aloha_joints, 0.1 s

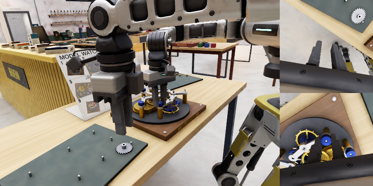R joints 89 13 -91 86 -91 88 132, 447 3 95, 0 0 -100, 86 51 0, 21. L joints 109 37 -113 70 -72 86 5, 548 265 167, 0 0 -100, -40 -92 0, 22. Torso joints 423. Base. Camera 506 600 363, 1 -93 -36, -100 1 -7
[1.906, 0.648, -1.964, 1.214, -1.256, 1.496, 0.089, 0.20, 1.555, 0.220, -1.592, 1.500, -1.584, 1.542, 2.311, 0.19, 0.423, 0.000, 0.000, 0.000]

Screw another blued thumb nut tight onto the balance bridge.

[1.906, 0.648, -1.964, 1.214, -1.255, 1.496, 0.089, 0.20, 1.555, 0.220, -1.592, 1.500, -1.584, 1.542, 2.320, 0.29, 0.423, 0.000, 0.000, 0.000]
